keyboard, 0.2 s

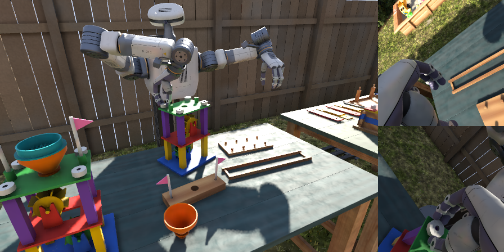R -110 253 835, 0 100 0, -74 0 68, 25, tips 15 25 124, 24 65 125, 6 65 125, -10 40 66, -21 39 59. L 356 227 979, 0 100 0, -39 0 92, 60, tips 15 -9 124, 24 -84 125, 6 -84 125, -10 -40 66, -22 -40 59. Base. Camera 529, -1 40 92, 100 4 0

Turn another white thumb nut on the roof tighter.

R> f3 x17 thumb 2 21 -6 index -1 -5 -3 middle 0 -11 -4 ring 0 0 -3 little 0 0 -2 L> x1
